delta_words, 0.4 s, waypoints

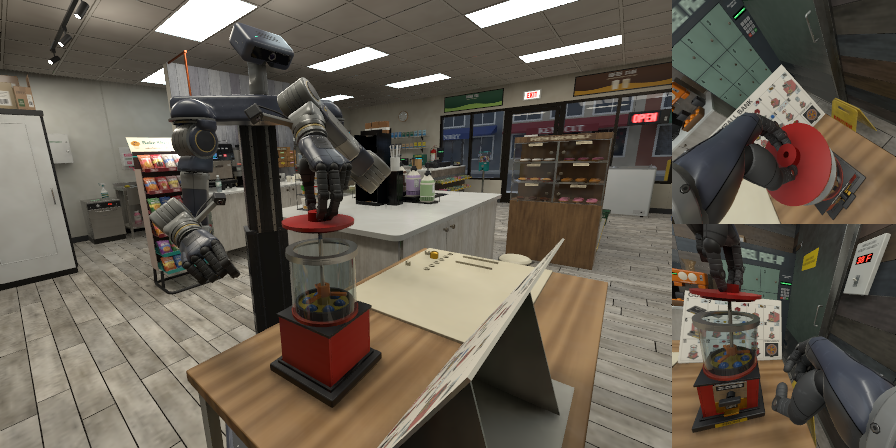R -198 228 560, 64 76 -12, 28 -38 -88, 8, tips 17 31 106, 18 64 108, 7 43 74, -10 40 66, -21 39 59. L -35 98 542, -6 100 -4, -52 0 86, 28, tips 15 -25 125, 23 -68 125, 6 -67 125, -10 -43 56, -22 -41 51. Base. Camera 1314, -1 22 98, 100 4 0

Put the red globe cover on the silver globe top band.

R right 0 tipaway 0 open 1t501500500i500501500m500500500r500500500l500500500 L right 2 down 15 away 1 tipaway 0 close 15t501482495i499510497m500507497r500500500l500500500 B500500500
